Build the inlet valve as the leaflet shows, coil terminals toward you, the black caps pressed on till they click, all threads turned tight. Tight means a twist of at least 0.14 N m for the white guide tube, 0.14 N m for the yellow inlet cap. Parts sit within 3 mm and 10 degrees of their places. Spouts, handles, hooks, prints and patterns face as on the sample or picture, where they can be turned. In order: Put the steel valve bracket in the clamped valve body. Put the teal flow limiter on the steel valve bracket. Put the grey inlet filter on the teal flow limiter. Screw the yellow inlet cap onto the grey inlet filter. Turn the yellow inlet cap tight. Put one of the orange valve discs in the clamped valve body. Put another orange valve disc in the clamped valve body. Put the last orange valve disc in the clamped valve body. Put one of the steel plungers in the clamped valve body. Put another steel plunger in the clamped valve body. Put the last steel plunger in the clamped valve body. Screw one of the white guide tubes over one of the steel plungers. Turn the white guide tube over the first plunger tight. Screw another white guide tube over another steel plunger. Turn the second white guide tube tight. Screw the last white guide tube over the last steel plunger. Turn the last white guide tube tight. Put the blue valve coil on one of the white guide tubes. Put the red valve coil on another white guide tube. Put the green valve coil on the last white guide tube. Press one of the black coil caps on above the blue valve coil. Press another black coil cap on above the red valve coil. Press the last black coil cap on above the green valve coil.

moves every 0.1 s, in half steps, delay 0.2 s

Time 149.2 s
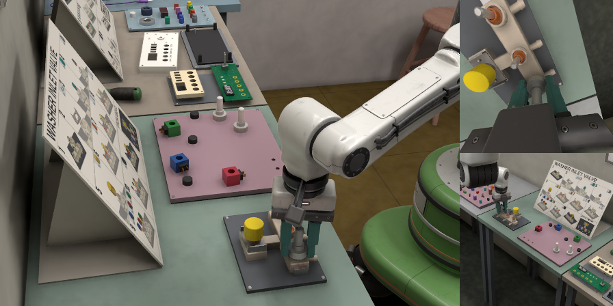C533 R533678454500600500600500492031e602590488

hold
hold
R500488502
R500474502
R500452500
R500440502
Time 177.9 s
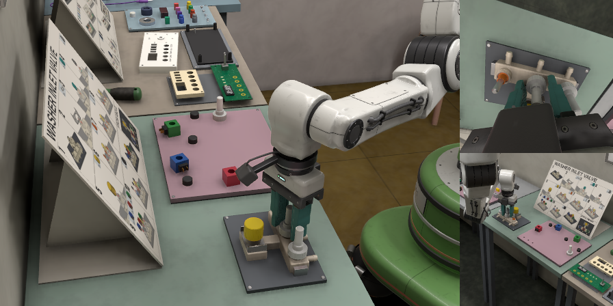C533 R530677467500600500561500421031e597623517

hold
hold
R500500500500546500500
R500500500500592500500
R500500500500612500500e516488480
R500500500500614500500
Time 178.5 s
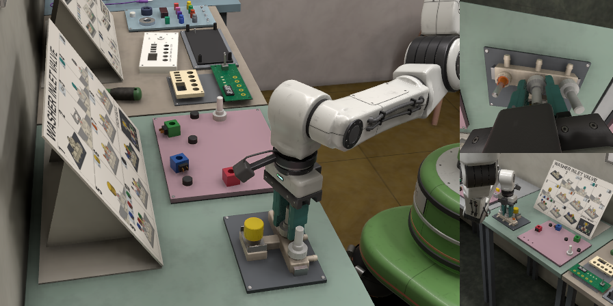C533 R530677467500600500533500406030e598622516

R500500500500614500500
R500500500500614500500e514484478
R500500500500614500500
R500500500500614500500
R500500500500614500500
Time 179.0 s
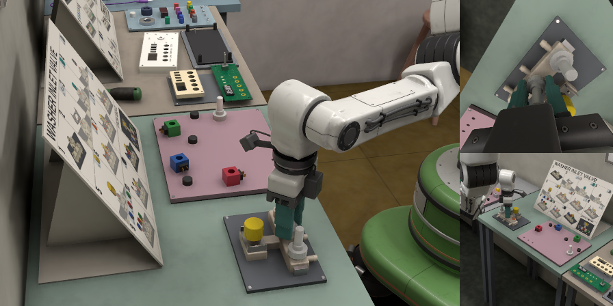C533 R530677467500600500436500423030e601618511

R500500500500614500500e511478475
R500500500500614500500
R500500500500614500500
R500500500500614500500
R500500500500614500500
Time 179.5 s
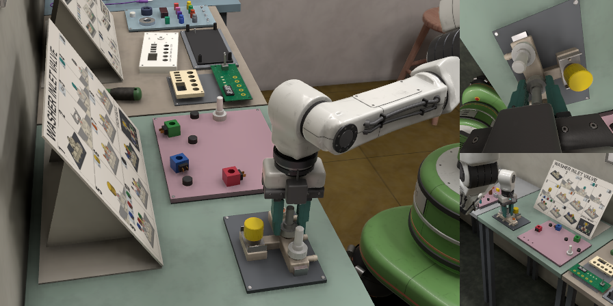C533 R530677467500600500401500515030e604614505

R500500500500614500500e505476477
R500500500500614500500
R500500500500614500500
R500500500500614500500
R500500500500614500500e501476478
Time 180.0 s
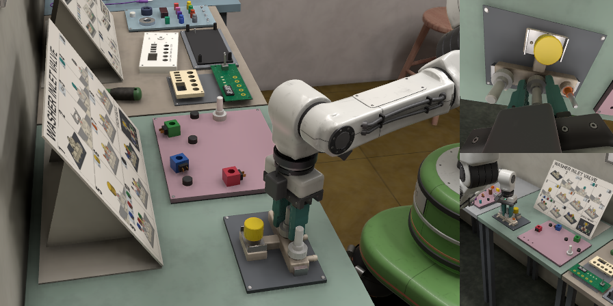C533 R530677467500600500462500593030e606609500

R500500500500614500500
R500500500500614500500
R500500500500614500500
R500500500500614500500
R500500500500614500500
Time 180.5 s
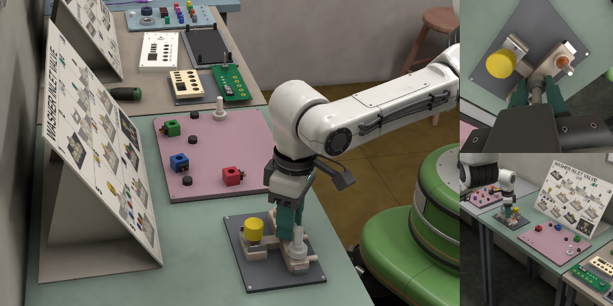C533 R530678467500600500560500580030e607603496

R500500500500614500500e498476484
R500500500500614500500
R500500500500614500500
R500500500500612500500
R500500500500600500500
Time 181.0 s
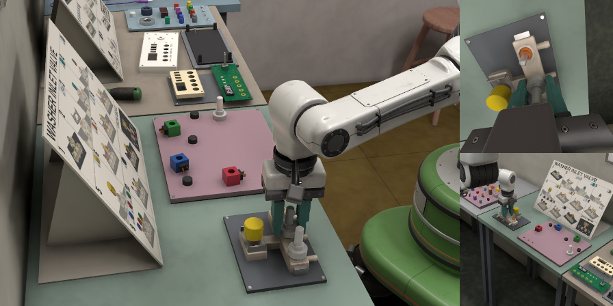C533 R530678467500600500600500490030e606598493

R500500500500584500500e497484490
R500500500500564500500
R500498500500546500500
R500498500500526500500
R500498500
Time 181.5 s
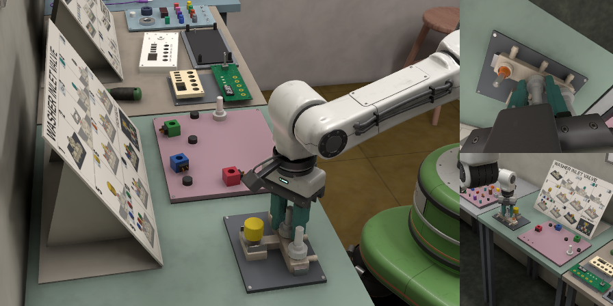C533 R530678467500600500571500430031e606595491

hold
hold
R500498500500502500500
R500498500500506500500
R500498500500520500500
R500498500500534500511
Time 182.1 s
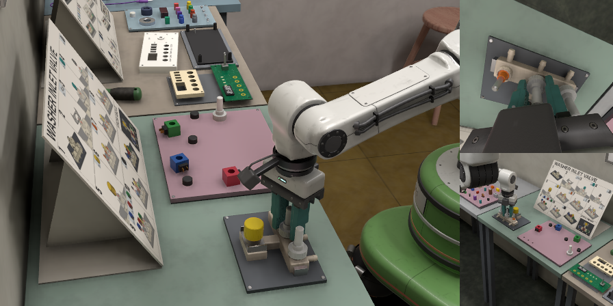C533 R530678467500600500567500426030e606595491

R500498502500528500500
hold
hold
R502500500
hold
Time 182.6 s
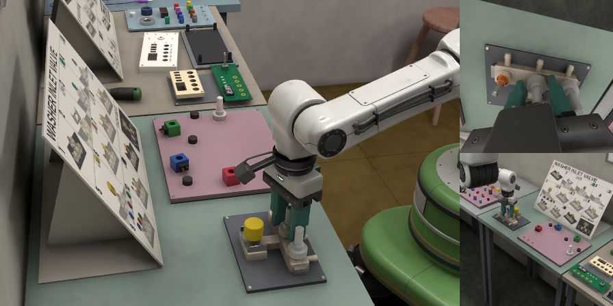C533 R530677467500600500555500416041e606594490

R500500500500492500500
R500500500500454500500
R500500500500412500500
R500498500500390500500e503512506
R500500502500386500500
